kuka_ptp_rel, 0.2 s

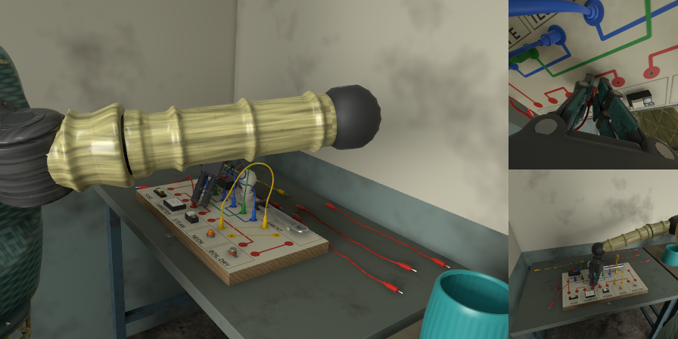R joints 103 53 67 115 -72 -64 -56, 636 -164 64, -12 30 -95, -93 -36 1, 11. Torso joints 575. Base. Camera -364 -817 566, 85 42 -33, 46 -89 5

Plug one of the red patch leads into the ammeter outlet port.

PTP_REL {A1 -0.07, A2 -0.43, A3 -0.43, A4 -0.15, A5 -0.45, A6 -0.04, A7 0.21}
GRIP(5.4)
